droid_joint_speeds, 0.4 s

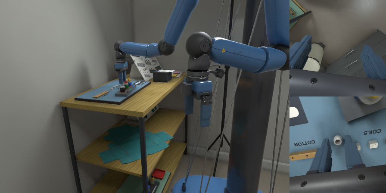R joints 43 19 78 0 -97 -7, 429 -538 910, 0 0 -100, 59 81 0, 27. L joints 0 -23 129 0 -106 0, 288 215 939, 0 0 -100, 0 100 0, 94. Torso joints 795. Base. Camera 578 749 1200, -21 -93 -30, -97 24 -5

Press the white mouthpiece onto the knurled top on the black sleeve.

[0.00, 0.00, -0.09, 0.00, 0.10, 0.00, 0.71, 0.00, 0.00, 0.00, 0.00, 0.00, 0.00, 0.00, 0.000, 0.000, 0.000, 0.000]
